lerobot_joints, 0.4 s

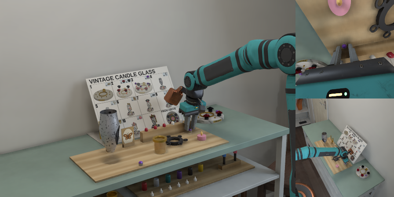R joints -8 4 110 1 54 -3, 711 93 833, 21 4 -98, -18 98 0, 24. Camera -759 833 1424, 90 -34 -27, -36 -93 -4
{"j1.pos": -8.0, "j2.pos": 3.8, "j3.pos": 109.6, "j4.pos": 0.7, "j5.pos": 54.1, "j6.pos": -2.8, "grip.pos": 22}

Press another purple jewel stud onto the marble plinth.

{"j1.pos": -8.0, "j2.pos": 4.1, "j3.pos": 110.1, "j4.pos": 0.7, "j5.pos": 53.4, "j6.pos": -2.8, "grip.pos": 22}
